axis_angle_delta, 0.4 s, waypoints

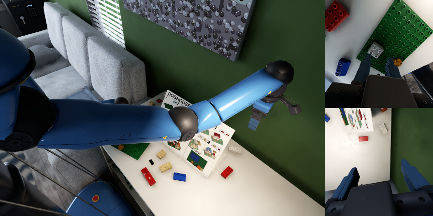R 718 -414 423, 17 0 -99, 98 13 17, 94. L 411 103 77, 0 -1 -100, -71 -70 1, 35. Base. Camera 126 -548 978, 45 53 -72, 76 -65 0

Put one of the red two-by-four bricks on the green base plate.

right position: 0.0 0.0 0.0
left position: 9.0 2.5 0.0; rotation: 0.01 0.01 1.00 32.7; gripper: 7.9
base: 0.0 0.0 0.0
